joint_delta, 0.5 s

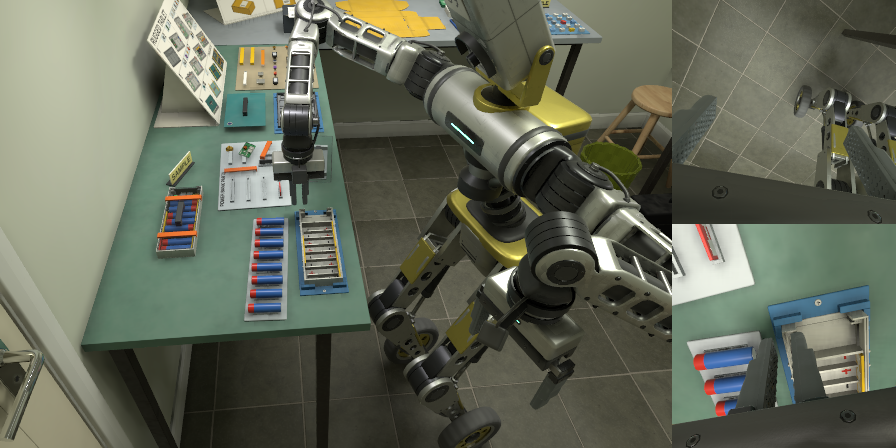R joints 113 52 -124 122 -86 69 -8, 367 -209 882, 0 0 -100, -96 28 0, 14. L joints 112 89 -82 117 -75 116 -144, 300 400 1059, 0 0 -100, 6 -100 0, 110. Torso joints 372. Base. Camera 658 625 1623, -31 -66 -68, -92 40 2

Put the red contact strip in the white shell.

R485670514439476558289500 L499501499502498498500500 T502 B500500500
